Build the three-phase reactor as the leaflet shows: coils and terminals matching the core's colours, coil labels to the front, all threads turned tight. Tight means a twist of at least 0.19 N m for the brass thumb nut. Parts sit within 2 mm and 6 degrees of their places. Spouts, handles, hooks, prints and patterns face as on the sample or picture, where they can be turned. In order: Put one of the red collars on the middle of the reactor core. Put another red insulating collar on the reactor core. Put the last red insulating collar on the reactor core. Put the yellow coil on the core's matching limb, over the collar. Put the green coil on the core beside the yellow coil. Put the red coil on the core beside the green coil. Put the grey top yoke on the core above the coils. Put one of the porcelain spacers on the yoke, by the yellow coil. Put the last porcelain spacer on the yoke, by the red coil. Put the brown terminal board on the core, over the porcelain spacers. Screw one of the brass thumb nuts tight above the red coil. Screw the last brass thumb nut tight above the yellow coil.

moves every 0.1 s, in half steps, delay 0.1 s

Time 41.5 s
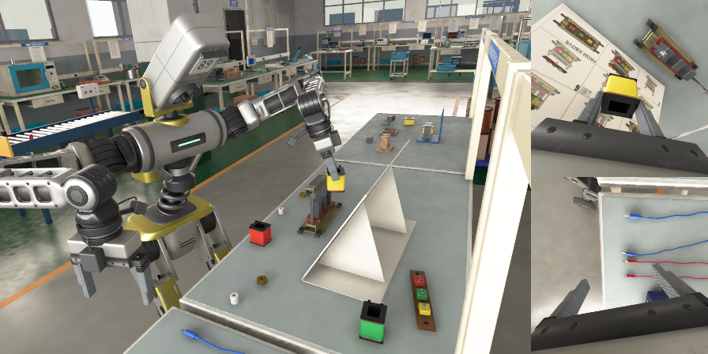C521 R426604386500600500597500477110e357552404 L544594492531595497512499599054e537539566

L499498498
hold
B500500502
B500500510
B500500523
R501500502 L501498502 B500500537
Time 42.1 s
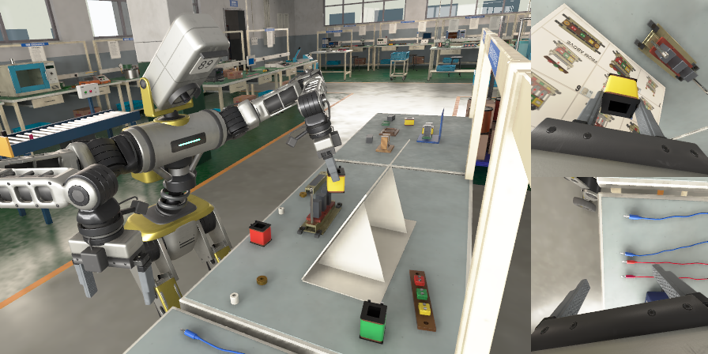C521 R428604386500600500598500478110e358552404 L544594493531595497511500599054e536539566

R503500501 B500500549
L501498502 B500500559
L501498502 B500500568
R501500502 L499498503 B500500574
B500500576
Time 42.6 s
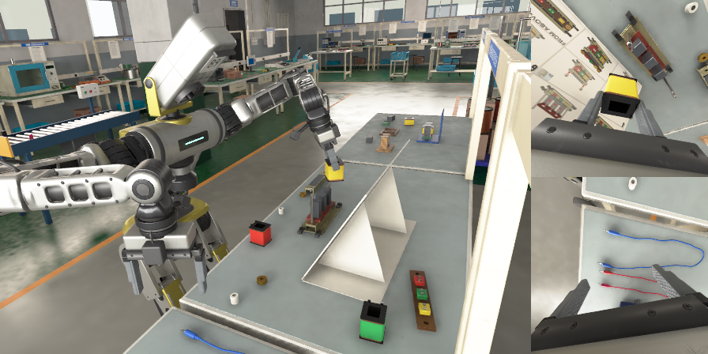C521 R453604389500600500600500497110e381552394 L547594517531595503492500600054e525539587

B500500576
B500500574
B500500569
B500500561
B500500551
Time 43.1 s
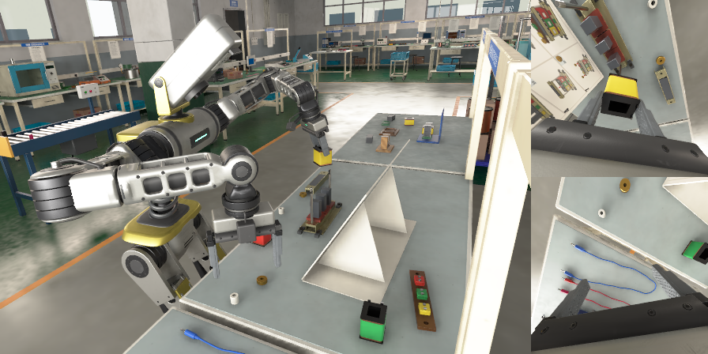C521 R487604403499600500597501524110e417552388 L542594551529595511465500594054e502539613

R498500498 L500498498 B500500540
B500500528
B500500514
R498500498 L500498496
hold
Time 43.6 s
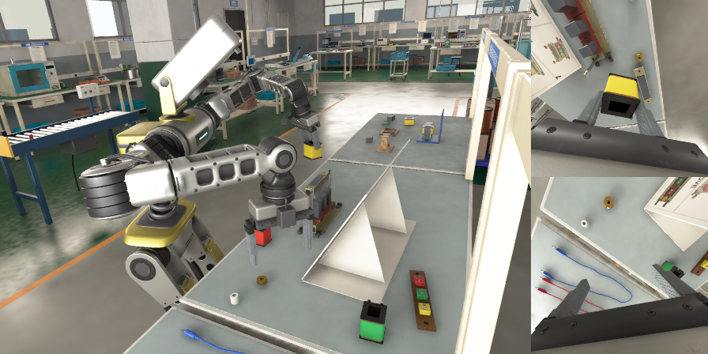C521 R501604413500600500593501537110e434552388 L537594567527595515453500588054e489539623

L500496498
hold
hold
L500498500
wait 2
L492504482500494500500
L486508462500484500500
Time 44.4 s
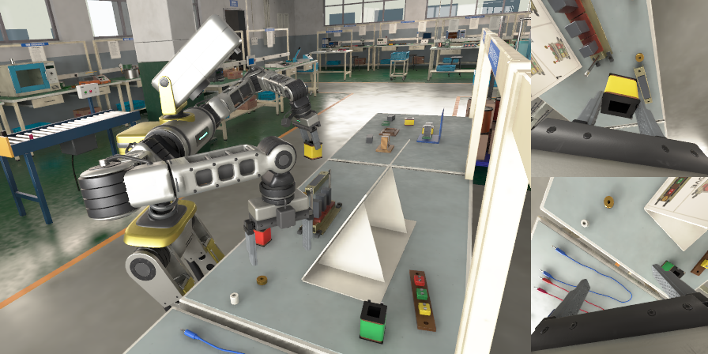C521 R501604412500600500593500537110e433552388 L537594567527595515453500588054e489539623

L486514446500476500500
L490516442500468500500
L496518440500466500500
L508518442500466498500
L524518450500466498500e536492432
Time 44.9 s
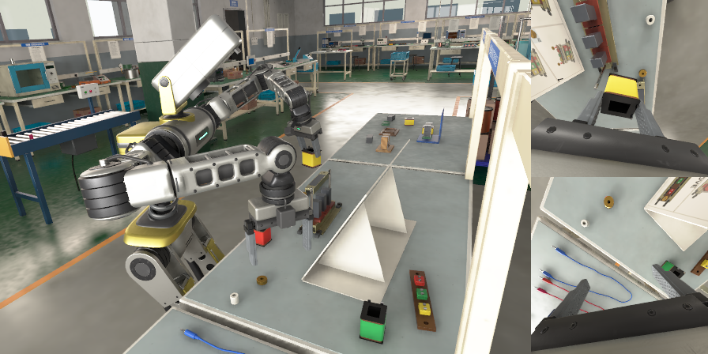C521 R501604412500600500593500537110e433552388 L535598554523595521434499575054e499535610

L536520460498466500500
L542528470498466500500
L538536476500468498500
L526540484500480498500
L514540492500492500500
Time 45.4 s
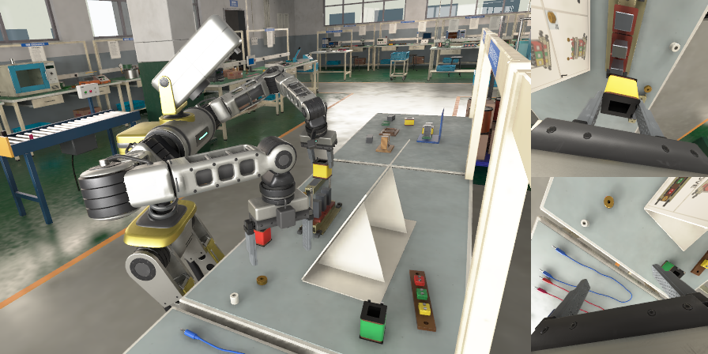C521 R501604412500600500593500537110e433552388 L543606543516595526414500551054e508537594

L506532498500498500500
L502520498
L500510498
L500506500
hold
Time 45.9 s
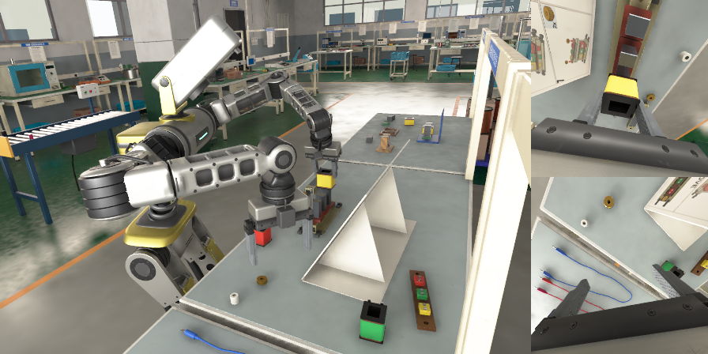C521 R501604412500600500593500537110e433552388 L545613542515595527412500548054e510541591

hold
hold
L500500500
L500504500502500500500
L500508500
L500508500
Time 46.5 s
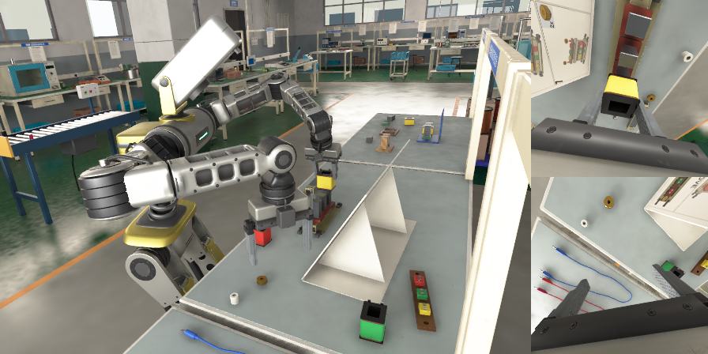C521 R501604412500600500593500537110e433552388 L546615542515595528412500548054e510542591

L498508500
L498510500
L498514498e502502496
L500520500e502502496
L500526500
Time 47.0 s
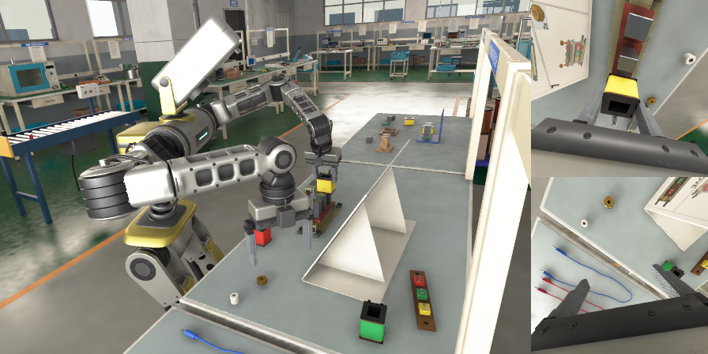C521 R501604412500600500593500537110e433552388 L545618542515595528412500548054e511543590

L500534500
L500538500
L500536500
L500528500
L498518500
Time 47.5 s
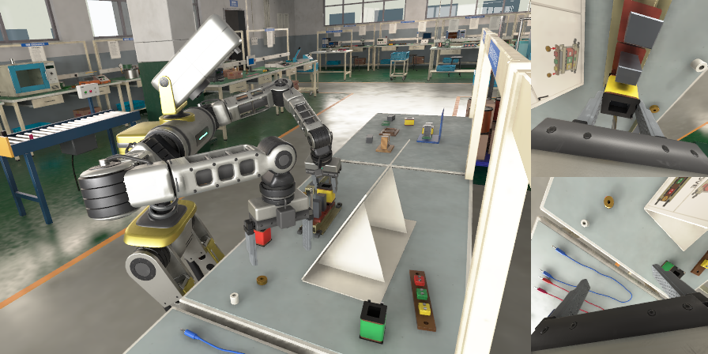C521 R501604412500600500593500537110e433552388 L545628542514595528412499548054e512548589

L500508500
L500504500
hold
hold
L500502500500500500510
hold
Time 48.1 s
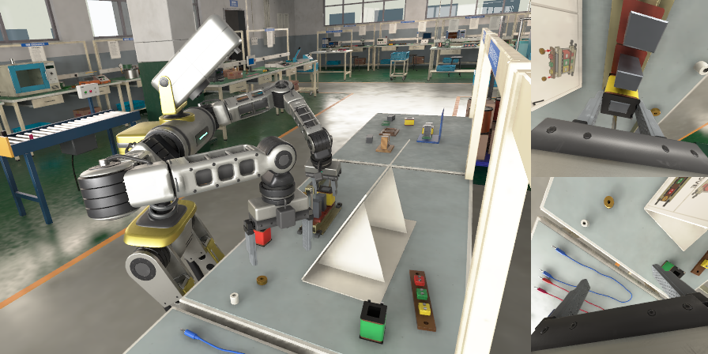C521 R501604412500600500593500537110e433552388 L545630542515595528412500548054e513549589

hold
hold
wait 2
R516508488500514500500 L500474500
R534516476500532500500 L500446500
R544522470500554500500 L500420504e484454512
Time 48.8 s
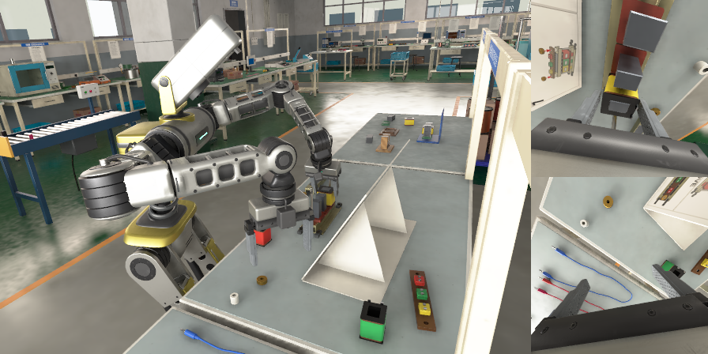C521 R502604411500600500594500533110e434552388 L545628542515595528412500548064e513549589

R546522472500572500500e534500506 L496410512
R546522474500580500500e538500508 L490410530496502502500
R548522474500582500500 L484422550490506506500
R550522478498582498500 L478448574486508508500
R550522480498582498461 L475474588486510508500
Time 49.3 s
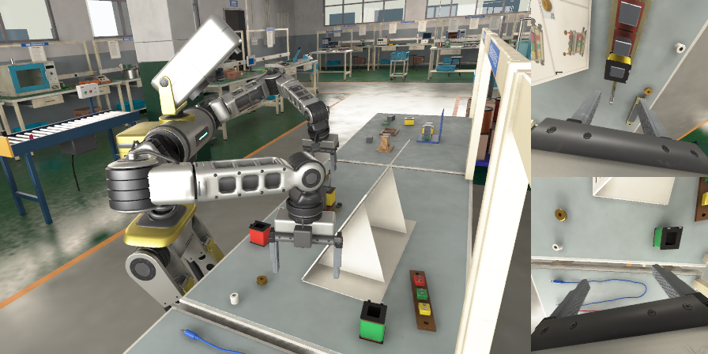C521 R514610404499600501596501471110e444550390 L543607548514596524413500550064e506538599

R550522482500580498500 L471492594486510510500
R552522486500580498500e550496520 L471500594486510510500
R554524492500582500500e554494526 L471504594486508510500
R554524496500582500500 L471504596486508512500
R554524502498582500500 L471502596486510512500
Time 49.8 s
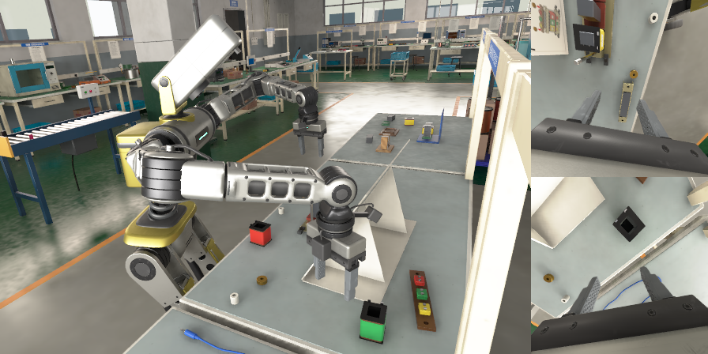C521 R528616400500600501550501413071e457549395 L536603572508599509418501557064e489544625

R554522508498582500500 L471502592488510510500
R554522512500582498500 L476502576492506506500
R552522512500578498500 L484502554496502504500
R546528512500560500500 L492500528
R538530510500538500500
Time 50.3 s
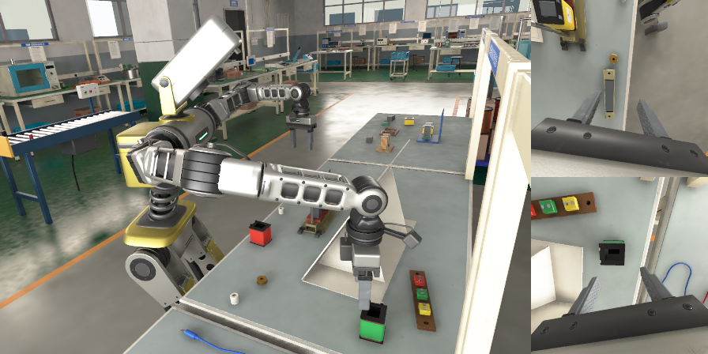C521 R542623402500600500478500402071e472552404 L529604594500600499422501562064e472554638

R524528506498518498500
R512522502
R502516500500500500500
R500510500 L500500500
hold
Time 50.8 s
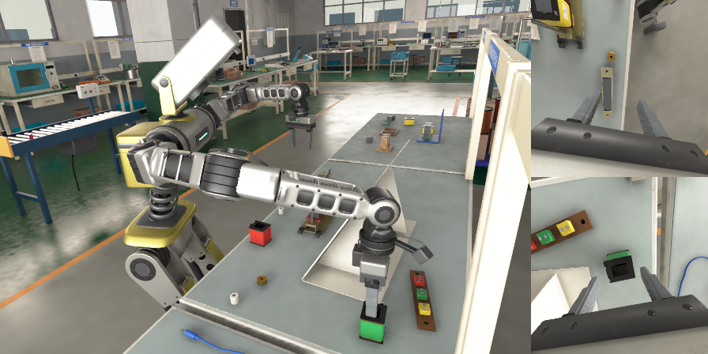C521 R548629403500600500461500408071e478557409 L529604595500600500422500562064e472555639

hold
hold
R502516498
R502530498
R502540498
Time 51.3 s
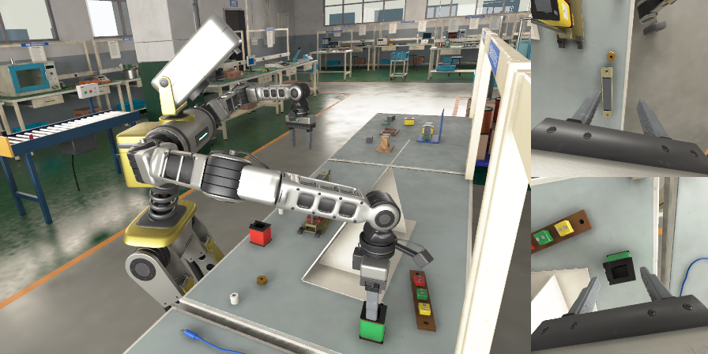C521 R548632403500600500461500408071e478558409 L529604595500600500422500562064e472555639

R500540500
R500532500
R500520500
R502508500
R500504500
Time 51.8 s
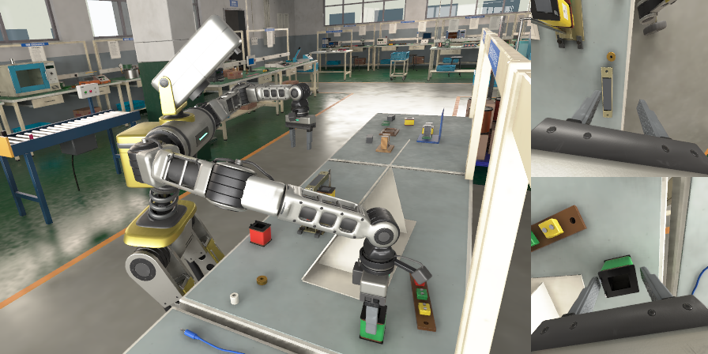C521 R548640403500600500461500408071e480563410 L529604595500600500422500562064e472555639

hold
hold
R500500500
hold
R500500500500500500473
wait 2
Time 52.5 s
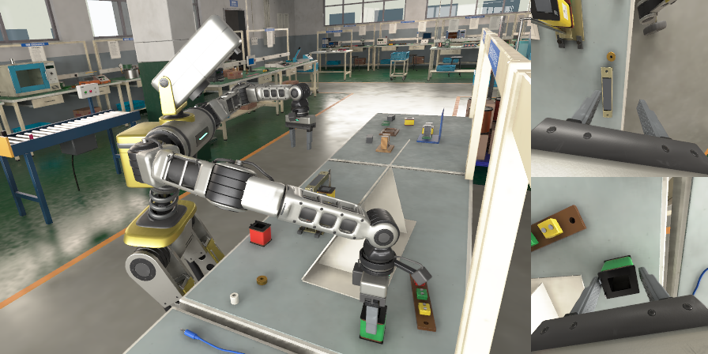C521 R548640403500600500461500408054e480563410 L529604595500600500422500562064e472555639

hold
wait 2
R496472502
R488444506e480458484
R466420516e458438466
R438414526e432446448
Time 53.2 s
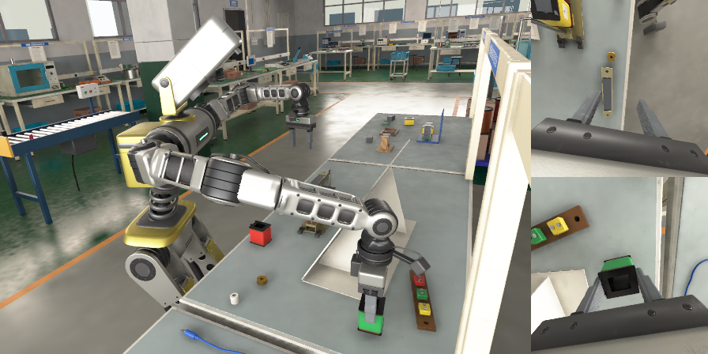C521 R546633404500600500461500408054e478559409 L529604595500600500422500562064e472555639

R416424534
R404440543
R402450553
R406452563
R414456574500492502500
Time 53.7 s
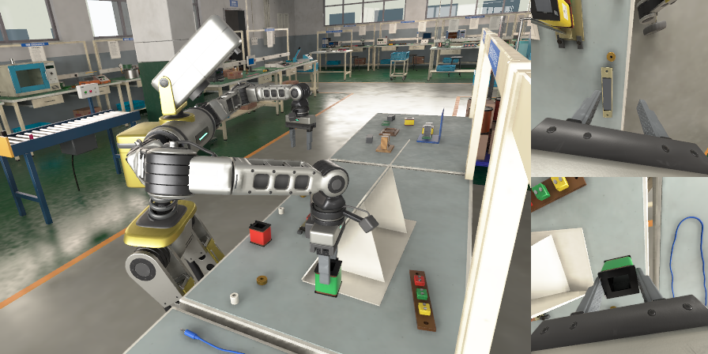C521 R524616415501600500461500408054e457548396 L529604595500600500422500562064e472555639

R426458586500482502500
R447458598500470500500e494478504
R467462608502460500500e522468518
R487468616502454502500e550462532
R505472618500452502500e570462546
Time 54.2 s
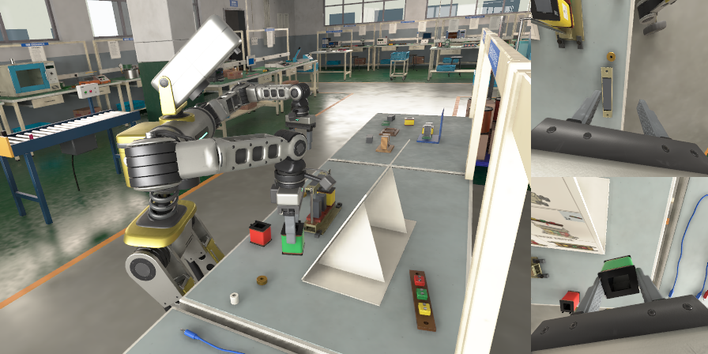C521 R509606439500600500484500401054e451543394 L529604595500600500422500562064e472555639

R523478618500452500500e582466560
R533482618500454500500e584470570
R539484616500454500500e584478578
R543484614502454500500e578484584
R545486614502454500500
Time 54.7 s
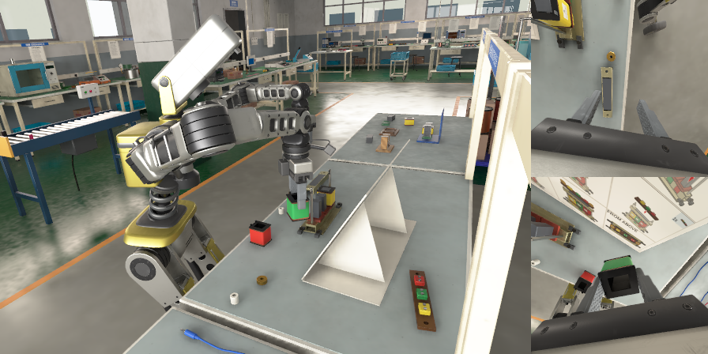C521 R516601470500600499527499404054e472535411 L529604595500600500422500562064e472555639

R545486614502454498500
R543484614500454498500
R543484612500454500500
R545484612500454500500
R545486612502456500500
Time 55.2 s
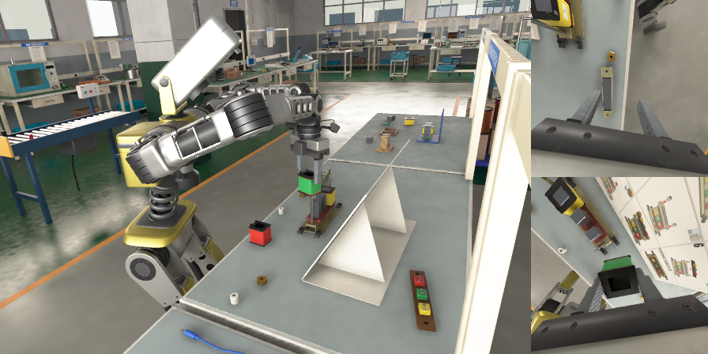C521 R527598500499600499565500424054e489535436 L529604595500600500422500562064e472555639

R543492612502456498500
R543504608500458498500
R537534592500468498500
R528562572500480498500
R518570540
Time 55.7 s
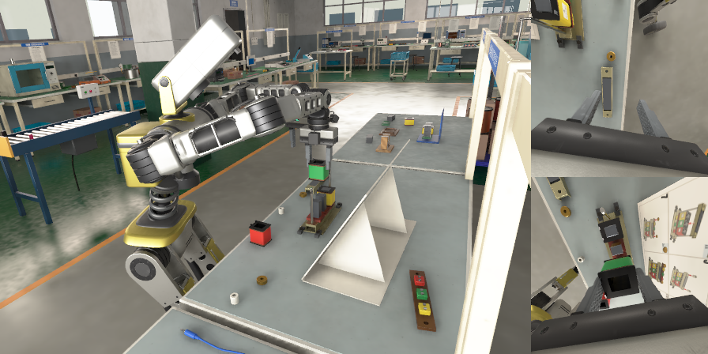C521 R537601527500600500587500451054e496542466 L529604595500600500422500562064e472555639

R510562516
R506544500
R502528498500500500500
R500514498
R500508498
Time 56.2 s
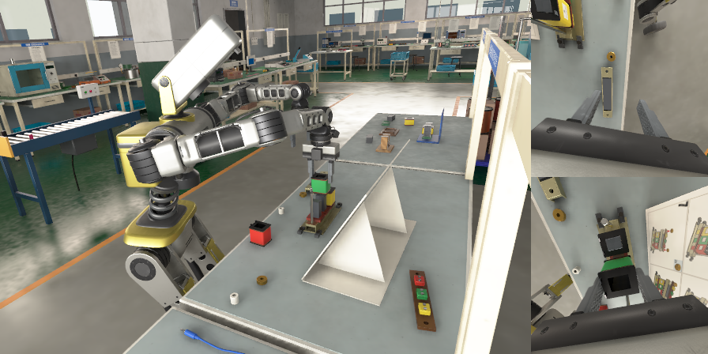C521 R539614531500600500588500453054e498551473 L529604595500600500422500562064e472555639

hold
hold
R500498500
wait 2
R500502500502500500500
R498506500
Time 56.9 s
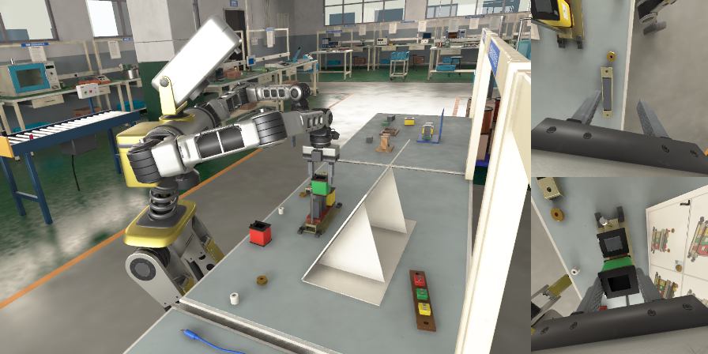C521 R539615531500600500588500453054e498552473 L529604595500600500422500562064e472555639

R498508498
R500506500
R500508500
R500510500
R500512500
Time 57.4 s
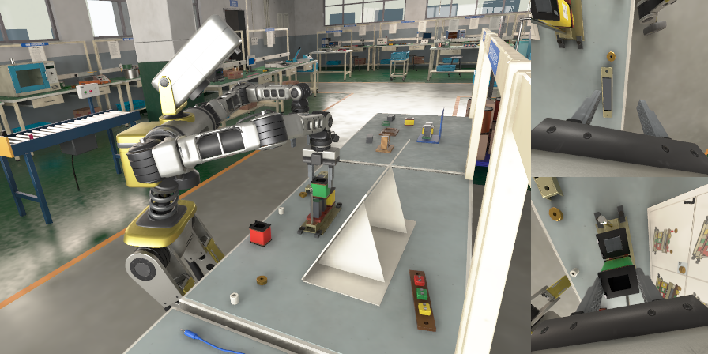C521 R539618531500600501588500453054e498553472 L529604595500600500422500562064e472555639

R500516500
R500526500e500508502
R500534500e500512502
R500538500e500516502
R500536500
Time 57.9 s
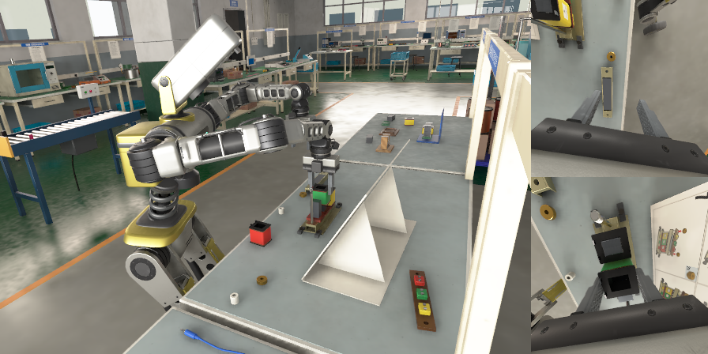C521 R539625531500600501588500453054e499556472 L529604595500600500422500562064e472554639

R500528500
R498518500
R498510500
hold
hold
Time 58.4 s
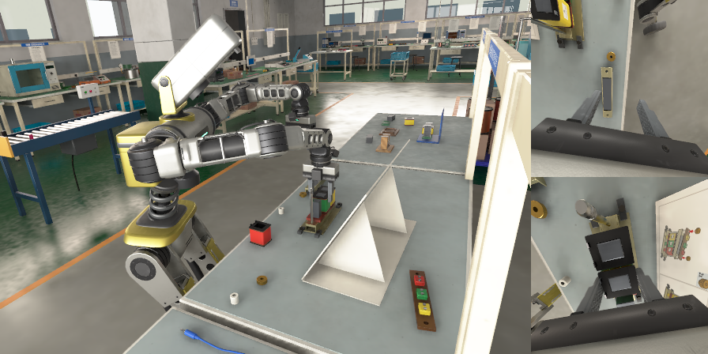C521 R539631531500600501588500452054e499559473 L529604595500600500422500562064e472555639

hold
R500498500
hold
hold
hold
R500500500500500500510
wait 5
R500474500
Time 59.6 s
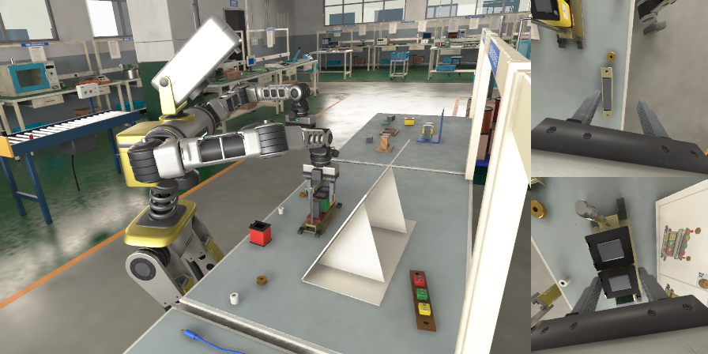C521 R539631531500600500588500453064e499559473 L529604595500600500422500562064e472555639

R496448500
R474446496
R448464488500502500500
R420484482500504500500
R400500477500506500507
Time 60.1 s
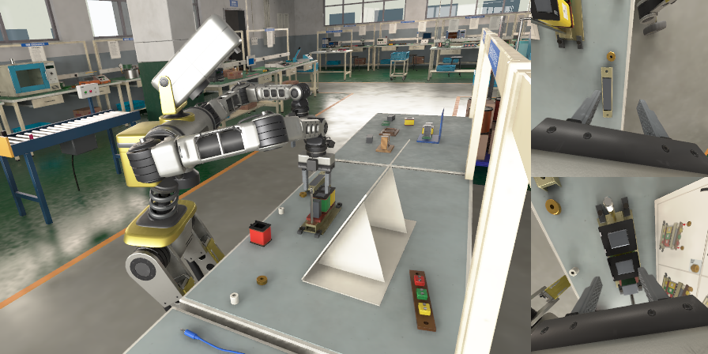C521 R534622530500600500588500452064e499552468 L529604595500600500422500562064e472555639

R392508467500506500500
R394510459500506502500
R398510447500506502500
R406510437500506502500
R416510424498506502500e482476436
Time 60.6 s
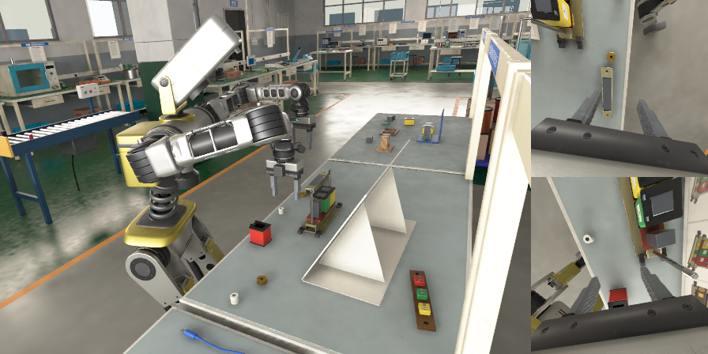C521 R507623521501600501585500448071e497544453 L529604595500600500422500562064e472555639

R426512418e478478434
R440516426500504502500
R454520442
R472522466
R488522486498500500500
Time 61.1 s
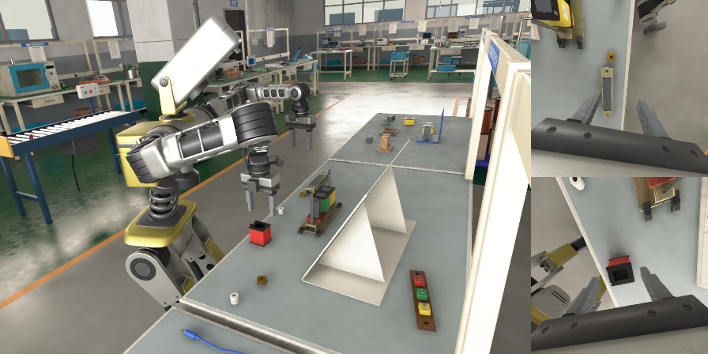C521 R488626502500600501583500444071e491540436 L529604595500600500422500562064e472555639

R498516496
R500510498
R500506500
hold
hold
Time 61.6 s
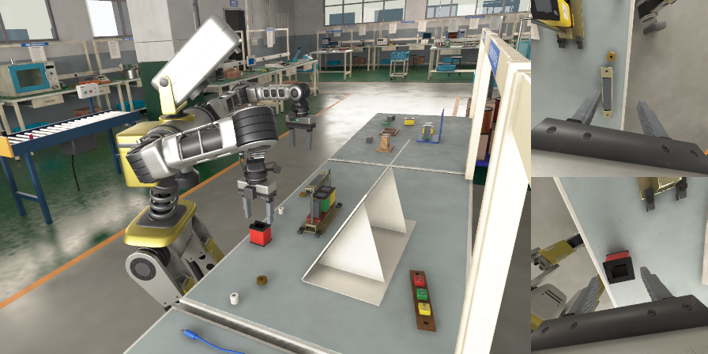C521 R487630500500600500583500444071e492542436 L529604595500600500422500562064e472555639

hold
R500514500
R500530500
R500540502
R500540500
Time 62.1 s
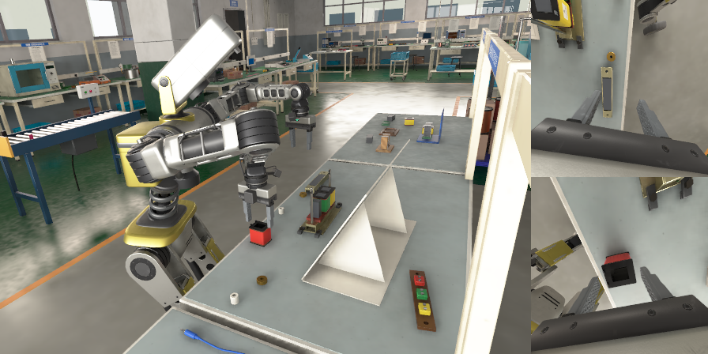C521 R487634500500600500583500444071e493544437 L529604595500600500422500562064e472555639

R500530500
R500518500
R500510500
hold
hold
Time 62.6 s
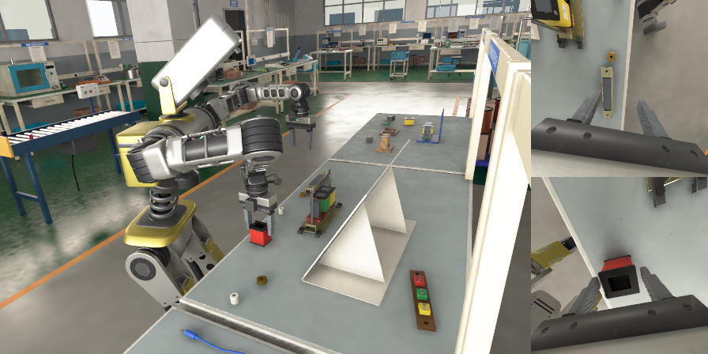C521 R487640500500600500583500444071e495548438 L529604595500600500422500562064e472554639

hold
R500500500500500500473
hold
hold
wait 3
R500474500e494478498
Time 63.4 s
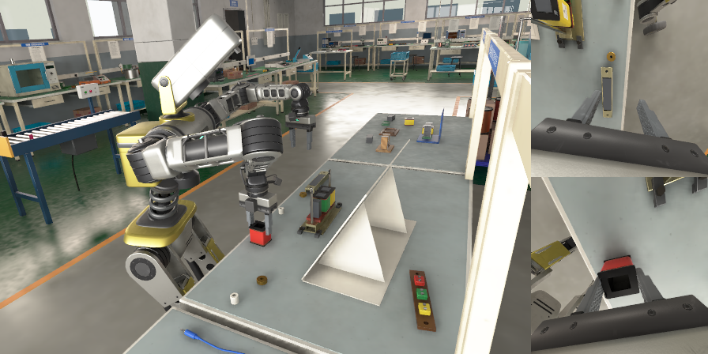C521 R487640500500600500583500444054e495548438 L529604595500600500422500562064e472555639

R502444502e486460490
R512416506e478446484
R522402510500498500500
R540400518
R554410524500496500500
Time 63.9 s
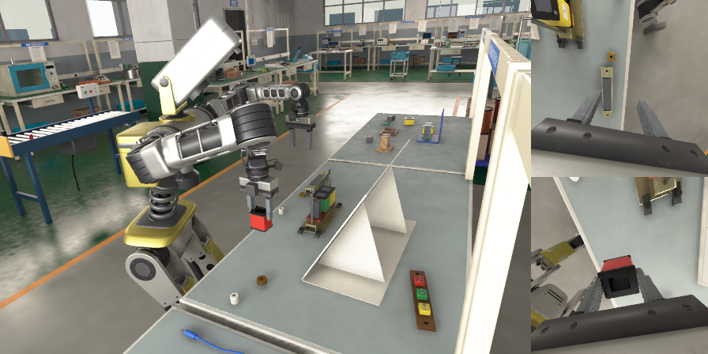C521 R489625501500600500583500445054e491539436 L529604595500600500422500562064e472555639

R570424530500494500500
R578434534500494500500
R582440536500496500500
R584442536500496498500
R586444536502494498500
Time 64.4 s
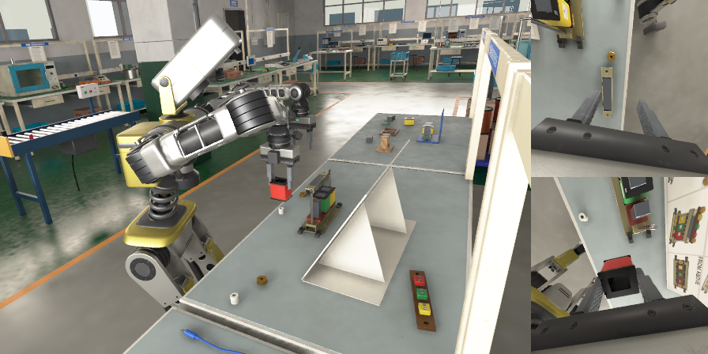C521 R507605509499600500586500448054e490534441 L529604595500600500422500562064e472555639

R586448538
R582470536500496500500
R574498532
R554542522500498498500
R532574512
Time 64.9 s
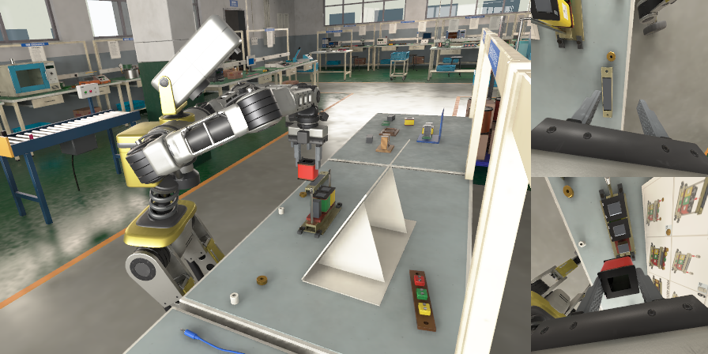C521 R529596518499600500588501452054e494537455 L529604595500600500422500562064e472555639

R514578506
R504562502e508524506
R500542500
R498526498
R498514498
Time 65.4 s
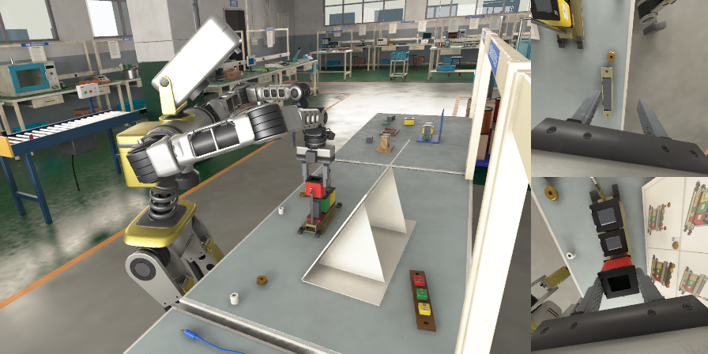C521 R533613520500600500588500452054e497545459 L529604595500600500422500562064e472555639

R500506500
hold
hold
hold
R498502500
R498504500
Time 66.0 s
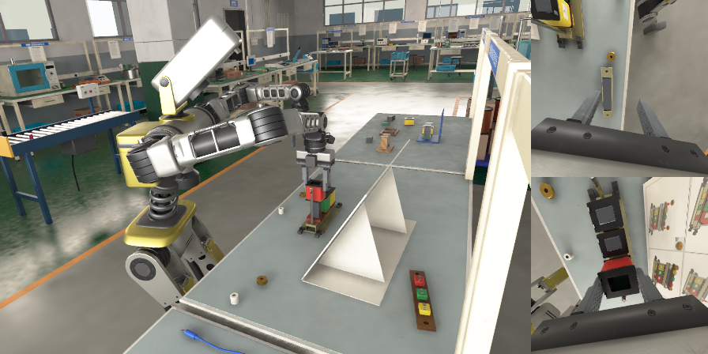C521 R533615520500600500588500452054e498546458 L529604595500600500422500562064e472555639

R500506500
R500506500
R500508500
R500510500
R500514500
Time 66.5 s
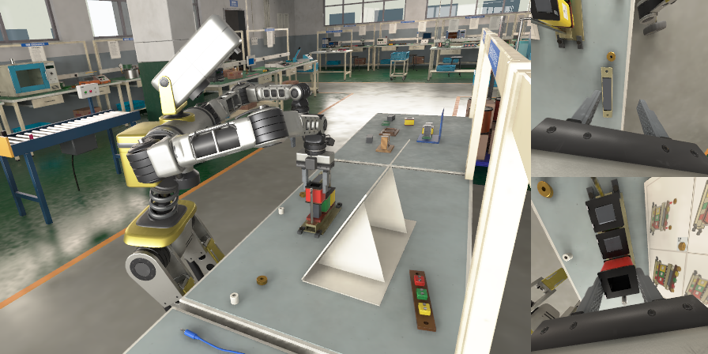C521 R533617520500600500588500452054e498547459 L529604595500600500422500562064e472555639

R500518500
R500526500
R500534500
R498540500
R500536500
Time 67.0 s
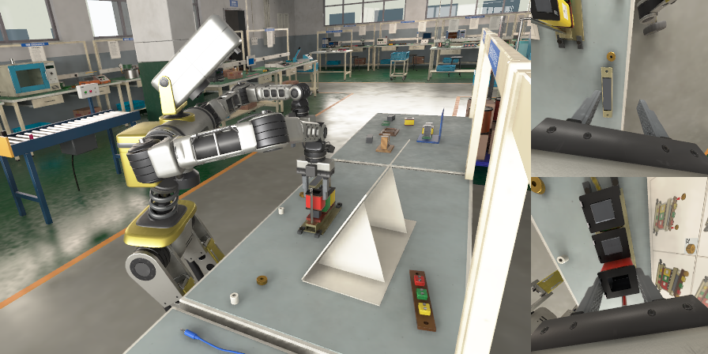C521 R533624520500600500588500452054e499551459 L529604595500600500422500562064e472555639

R500528500
R500518500
R500508500
R500502500
hold
